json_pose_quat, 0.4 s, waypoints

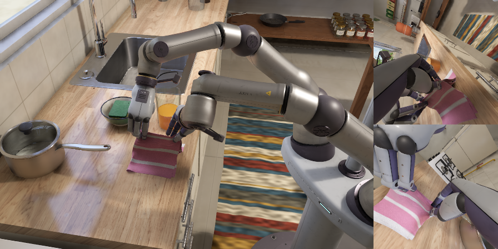R 647 -240 94, 15 -6 -99, 49 87 2, 0, tips 16 42 137, 23 57 139, 6 58 139, -12 52 134. L 554 -186 95, 37 -27 -89, 53 85 -4, 0, tips 17 -47 137, 23 -62 137, 5 -58 140, -12 -53 134. Camera 815 556 781, -29 -72 -63, -93 37 0
{"right": {"position": [0.647, -0.240, 0.094], "rotation": [0.077, 0.254, 0.964, -0.009], "gripper": 0.000, "thumb": [0.016, 0.042, 0.137], "index": [0.023, 0.057, 0.139], "middle": [0.006, 0.058, 0.139], "ring": [-0.012, 0.052, 0.134]}, "left": {"position": [0.554, -0.186, 0.095], "rotation": [0.220, 0.263, 0.936, -0.081], "gripper": 0.000, "thumb": [0.017, -0.047, 0.137], "index": [0.023, -0.062, 0.137], "middle": [0.005, -0.058, 0.140], "ring": [-0.012, -0.053, 0.134]}}

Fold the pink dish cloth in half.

{"right": {"position": [0.620, -0.286, 0.160], "rotation": [0.082, 0.253, 0.964, -0.013], "thumb": [0.021, 0.079, 0.119], "index": [0.021, 0.034, 0.127], "middle": [0.005, 0.046, 0.132]}, "left": {"position": [0.527, -0.232, 0.160], "rotation": [0.236, 0.262, 0.932, -0.086], "thumb": [0.021, -0.083, 0.119], "index": [0.022, -0.045, 0.130], "middle": [0.005, -0.041, 0.131]}}
